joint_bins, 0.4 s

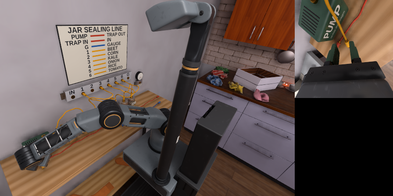R joints -64 61 59 -40 63 -45, 421 507 76, 54 -19 -82, -68 -67 -29, 30. Torso joints 541. Base. Camera -214 551 757, 51 -68 -53, -76 -65 10

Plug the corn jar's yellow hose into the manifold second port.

132 147 114 130 129 106 83 128 128 128 128
